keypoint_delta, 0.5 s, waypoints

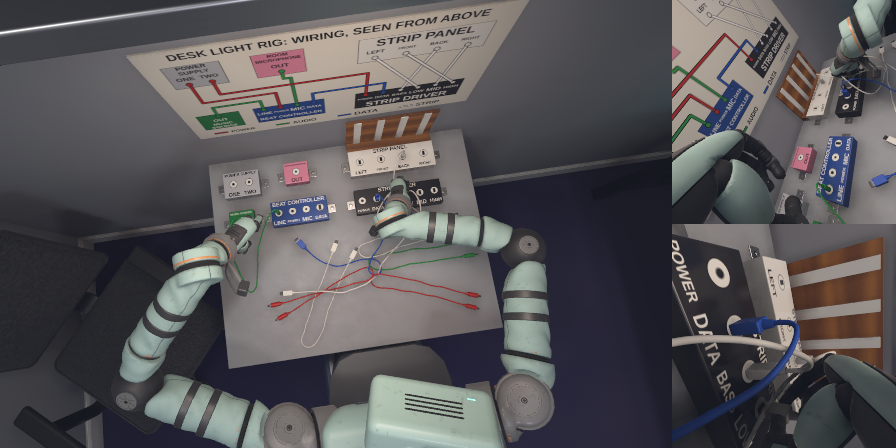R 179 1103 273, 53 84 9, -18 1 98, 3, tips 14 28 91, 15 50 93, 5 38 52. L -195 894 124, 0 100 -1, -45 -1 -89, 11, tips 14 -23 91, 14 -57 91, 5 -36 62. Base. Camera 1150, -2 99 17, 100 2 0

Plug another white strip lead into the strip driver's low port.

R497511499503498505505498496t505528479i507474477m500500500 L500501501502499504498499496t501500500i500501500m500500500
